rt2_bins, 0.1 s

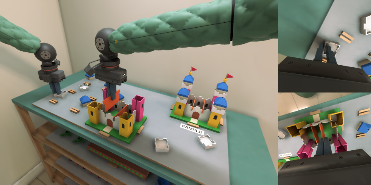R 647 171 133, 0 0 -100, 0 100 0, 2. L 655 544 35, 0 0 -100, 31 -95 0, 14. Base. Camera 259 -134 441, 78 37 -51, 46 -89 5

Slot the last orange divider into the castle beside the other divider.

0 128 128 122 128 127 128 254 128 128 128 128 128 128 223 128 128 128
